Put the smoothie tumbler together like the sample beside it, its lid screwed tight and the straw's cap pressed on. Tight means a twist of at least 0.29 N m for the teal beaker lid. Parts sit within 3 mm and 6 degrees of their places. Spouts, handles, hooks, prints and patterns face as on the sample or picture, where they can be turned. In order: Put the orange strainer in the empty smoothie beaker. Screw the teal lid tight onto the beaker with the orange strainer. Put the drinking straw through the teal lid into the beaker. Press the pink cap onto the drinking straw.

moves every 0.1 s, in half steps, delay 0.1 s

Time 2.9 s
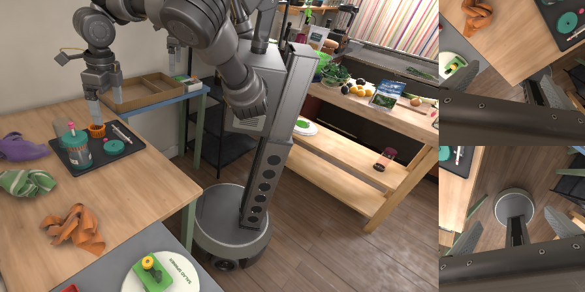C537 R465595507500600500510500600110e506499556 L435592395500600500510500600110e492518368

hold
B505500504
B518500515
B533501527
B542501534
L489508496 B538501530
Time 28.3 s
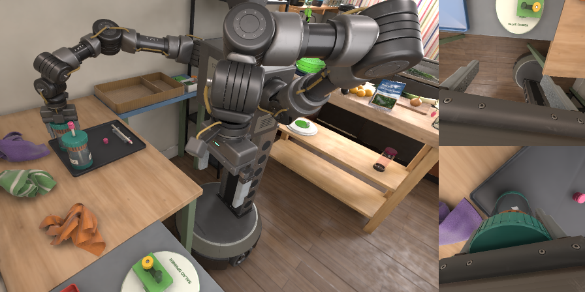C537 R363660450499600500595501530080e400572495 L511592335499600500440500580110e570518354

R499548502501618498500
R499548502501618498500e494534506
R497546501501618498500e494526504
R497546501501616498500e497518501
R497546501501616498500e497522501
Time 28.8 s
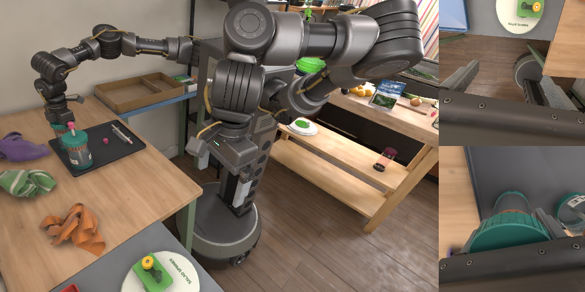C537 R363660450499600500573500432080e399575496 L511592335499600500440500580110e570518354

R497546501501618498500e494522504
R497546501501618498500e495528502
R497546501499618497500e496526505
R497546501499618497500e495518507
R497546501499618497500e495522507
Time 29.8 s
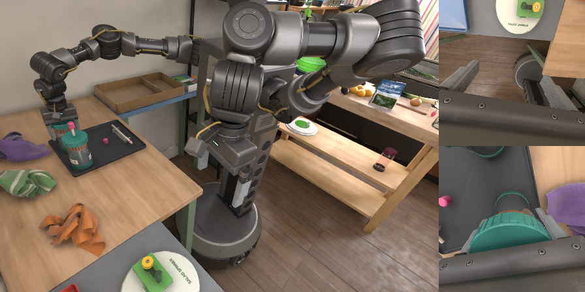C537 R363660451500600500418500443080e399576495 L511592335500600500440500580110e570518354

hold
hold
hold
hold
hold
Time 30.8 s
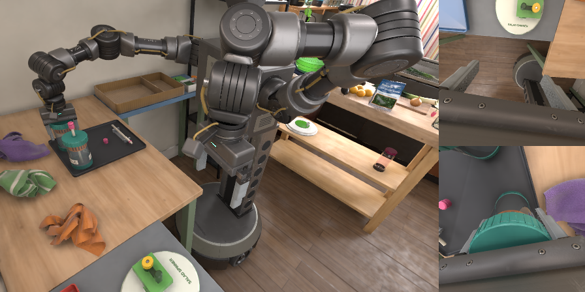C537 R362660450500600500420500440088e399575496 L510592335500600500440500580110e570517353

hold
R500502500e503490499
R500482500e503478499
R501456503e504460499
R500418500e508438501
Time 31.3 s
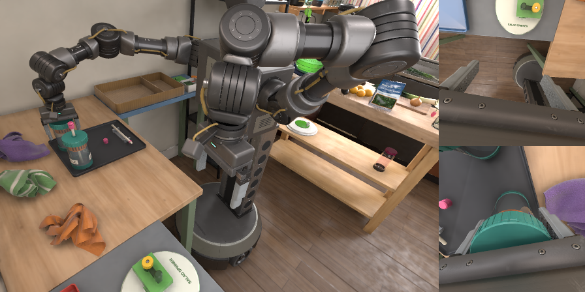C537 R362658450500600501420501440091e399574496 L510592335500600500440500580110e570518354

R501400503e515422499
R503402499e518428498
R502426501
R500460500
hold
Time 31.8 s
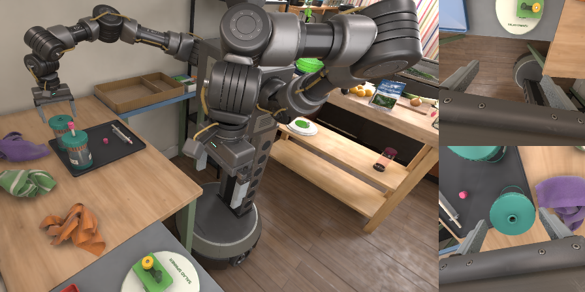C537 R362638450500600500420500440091e402558496 L510592335500600500440500580110e570518354

hold
hold
hold
R510492501503500503500
R524484504504498506460
R552480510511496510460e508452526
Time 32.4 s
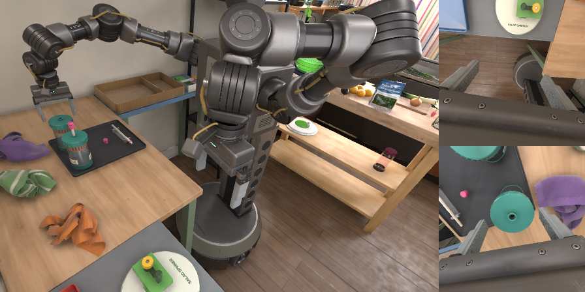C537 R363637450499600502420500440091e403556497 L510592335500600500440500580110e570518354

R577484517514494514460e511442527
R601498519519492517460e515448516
R612512521520492520500e520456498
R613528521521492518500e521470476
R612534521521494518500e524480456
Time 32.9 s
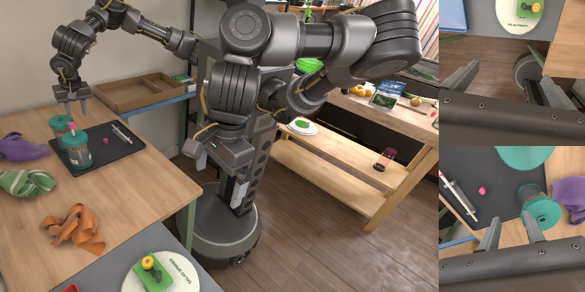C537 R383636454485598514423498436034e406545499 L510592335500600500440500580110e570517354

R612542521521494518500e535484432
R608544519523492519500e541494415
R608548519523492519500e549508399
R604554518522494516500e559516387
R594560516522494516500e566530381
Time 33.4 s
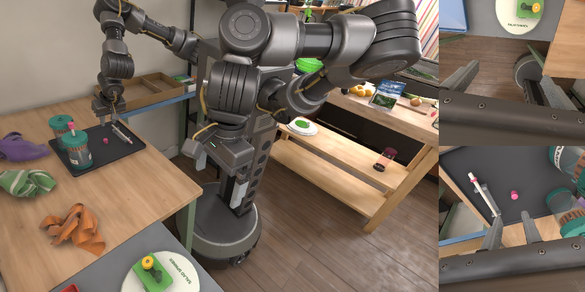C537 R409646459469590529428498431034e416544479 L510593335500600500440500580110e570518354

R579564516520494516500e563550389
R557556512517496512500
R535542508512498508500
R515522505
R506510502
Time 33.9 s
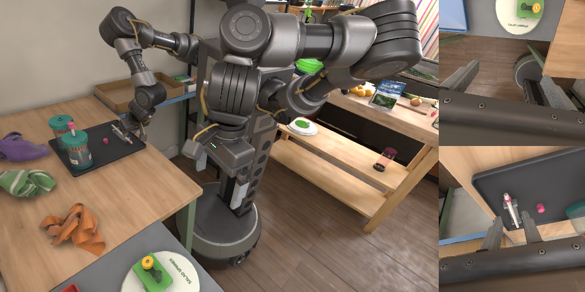C537 R423658461459582540430500429034e426553461 L510593335500600500440500580110e570518354

hold
hold
hold
R495510502
R492524506
R488538509
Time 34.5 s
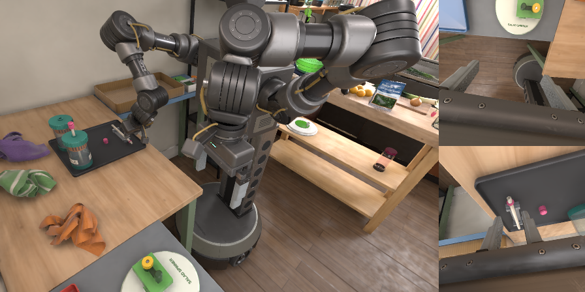C537 R423660462459582540430500429034e426556460 L510593335500600500440500580110e570518354

R488546511
R488544509
R491536507
R494522504
hold
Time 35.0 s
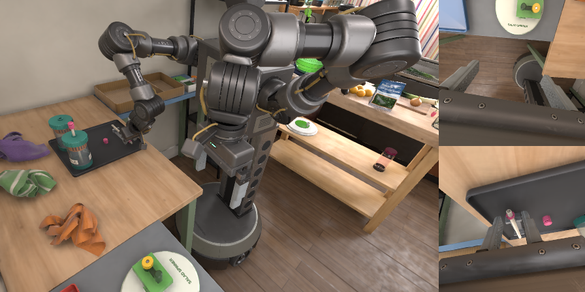C537 R421669463459582540430500429034e424564460 L510593335500600500440500580110e570518354

R499502502
hold
R500500500501500498466
hold
hold
hold
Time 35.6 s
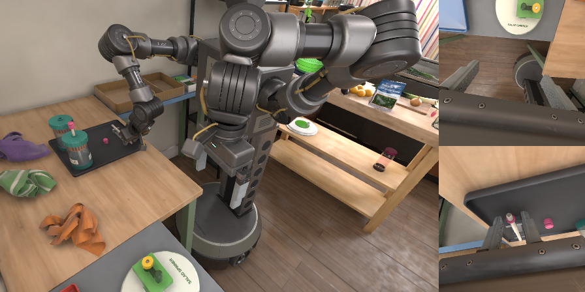C537 R421671464460582540430501429018e423565460 L510593335500600500440500580110e570518354

hold
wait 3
R497488501496500501500
R494470500489504502500
R482440496476510502500e475428553
R470416489461516501500e465402585
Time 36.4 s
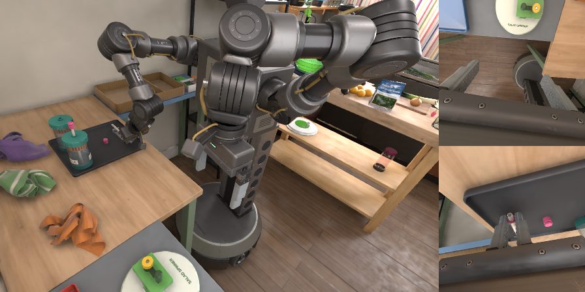C537 R420667464459583537429497430013e421559464 L510593335500600500440500580110e570518354

R454400486449520501500
R444396484441522500500
R433394485439526498500
R430394482438526495500e449446690
R428396481439526491500e454478696
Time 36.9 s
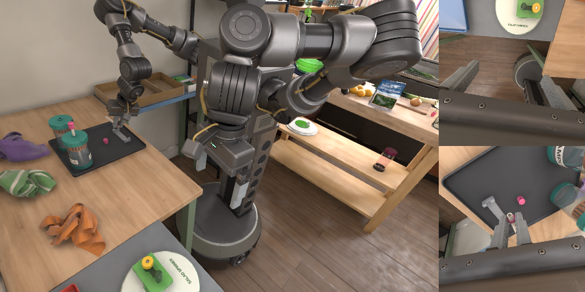C537 R410646461463592509420473447013e412540491 L510593335500600500440500580110e570518354

R428398481439526491500
R426398482439526487500
R424396481440526485500
R424396481441524481500
R422398481442524479500
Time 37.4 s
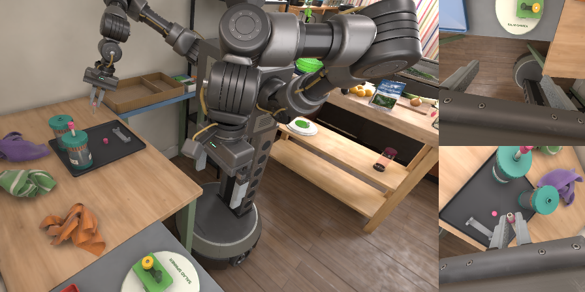C537 R392622456469590470409463483013e405539534 L510593335500600500440500580110e570518354

R418398479440524477500e505540604
R416404481441522475500e504544584
R413414482442520473500e501548564
R412430484444518472500e496552547
R424466486454514475500
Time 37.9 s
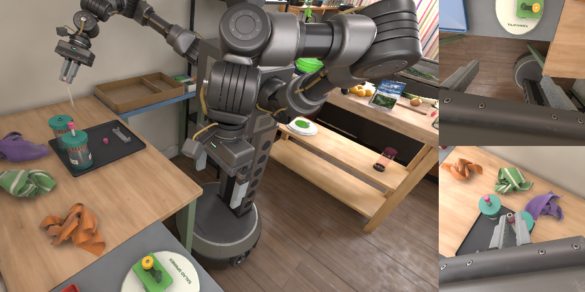C537 R371597451477571433403485517013e405551558 L510592335500600500440500580110e570518354

R445502489464510481500
R470522494478506490500
R488524498
R500514500
R503506499500500500500
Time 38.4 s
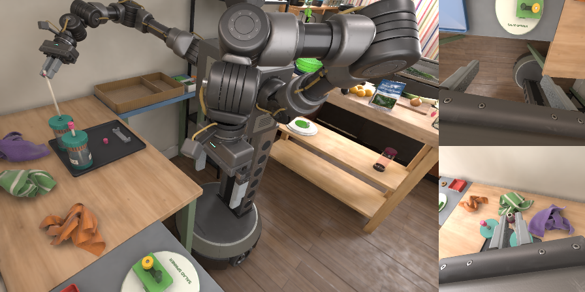C537 R361597450480557420403500524013e404559561 L510592335500600500440500580110e570518354

hold
hold
hold
hold
R498500499
R496504499
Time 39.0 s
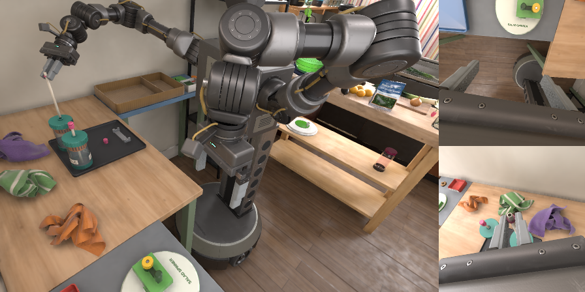C537 R361598449480557420403500524013e404559561 L510592335500600500440500580110e570518354

R496508499
R497510501
R499510502
R502510501
R502510501
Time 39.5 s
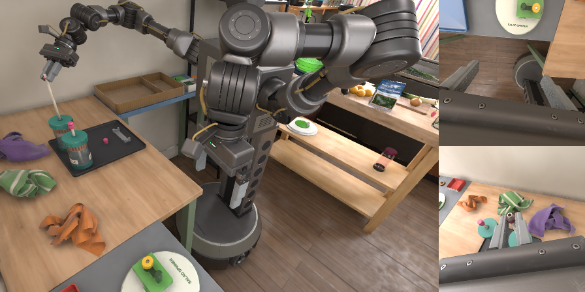C537 R361600449480557421403500524013e403560561 L510592335500600500440500580110e570518354

R500508500
R500504500
hold
hold
R500510500
R500526500
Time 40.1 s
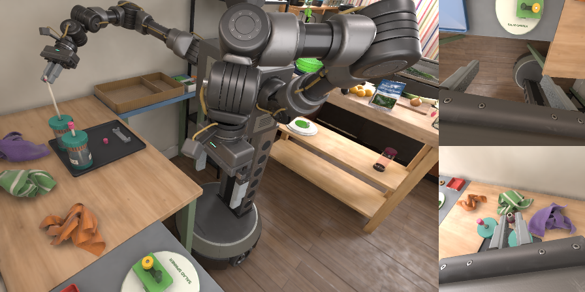C537 R361601449480557421403500524013e403561561 L510592335500600500440500580110e570518354

R500548500
R500564500
R502576501e494530500
R501578503499500502500e495530502
R501580503e494532500
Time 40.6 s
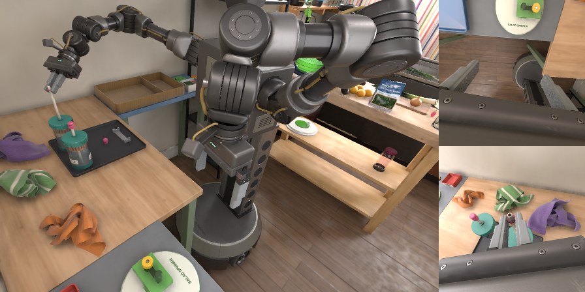C537 R361614449480557421403500524013e402567561 L510593335500600500440500580110e570518354

R502576501e493532495
R502570501
R500560500
R500542500
R500526500
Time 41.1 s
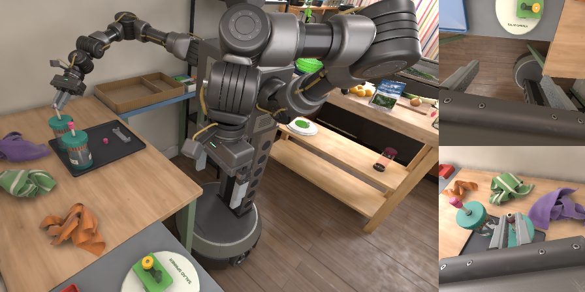C537 R361631449480557420403499524013e401574560 L510593335500600500440500580110e570518354

R500510500
hold
hold
R500500500500500500516
hold
hold
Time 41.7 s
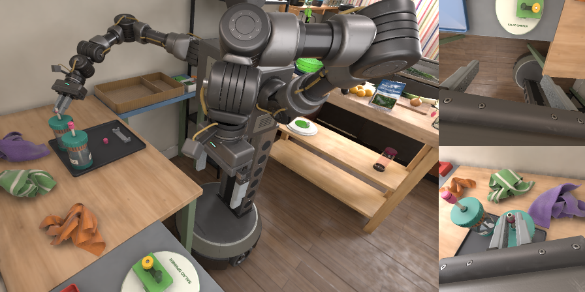C537 R361633449480557420403500524014e400575560 L510592335500600500440500580110e570518354

hold
R501498503
R503492510
R508484520502500501500
R523474531510500497500
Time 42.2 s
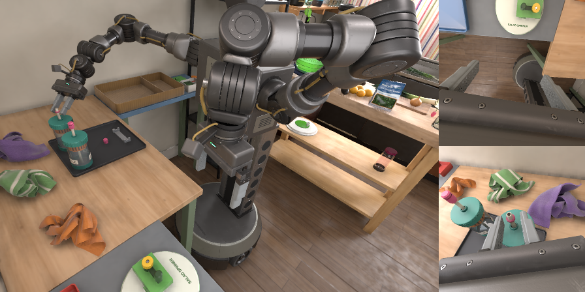C537 R361633450480557420403500524029e401575560 L510593335500600500440500580110e570518354

R542474536519500494510
R568494530533500491500
R586526520546500489500e494446464
R595560515553500487500e484446433
R591582513556500486500e478454407
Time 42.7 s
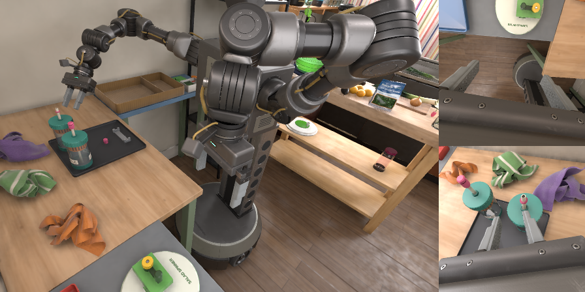C537 R373630457483571432403500524039e402568562 L510592335500600500440500580110e570518354

R584598515556500486500e476470389
R575602516556500486500e477480375
R562604516554500485500e479498367
R548600515550500486500e485512369
R530580511539498491500e491518395
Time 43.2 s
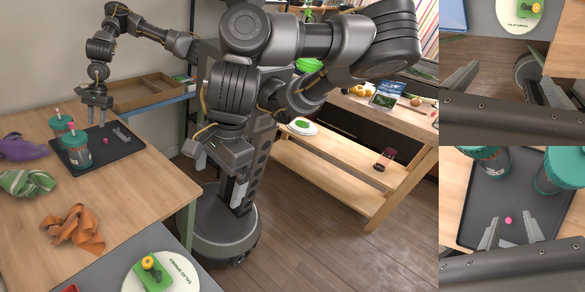C537 R393655460494596474403500524039e396562531 L510592335500600500440500580110e570517354

R518558509527498495500e496514428
R507528505514500496500
hold
hold
hold
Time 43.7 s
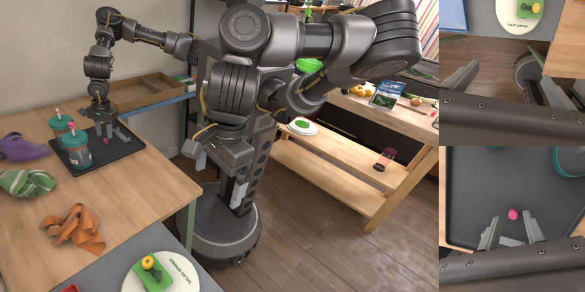C537 R396665462498600490403500524039e396564521 L510593335500600500440500580110e570518354

hold
R500508500
R500516500
R500528500
R498532499
R498530499e494532504
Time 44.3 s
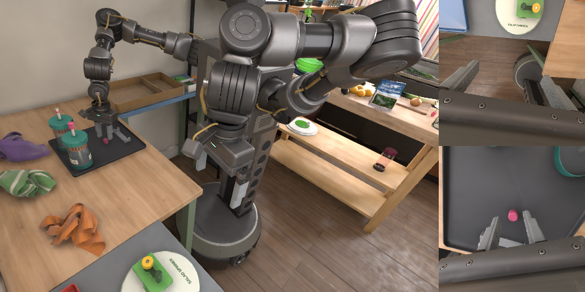C537 R396668462498599490403500524039e395567520 L510592335500600500440500580110e570518354

R498524499e495536502
R500516500
R500508500
hold
hold
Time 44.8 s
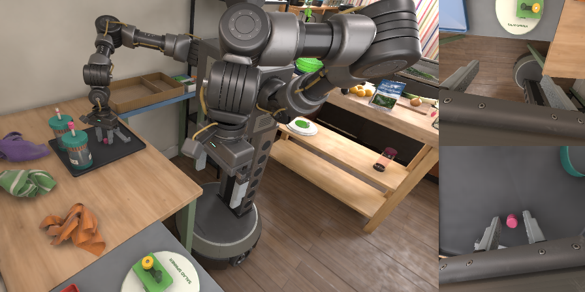C537 R395672462498599490403500524039e395572521 L510592335500600500440500580110e570518354

R500500500500500500460
hold
hold
hold
hold
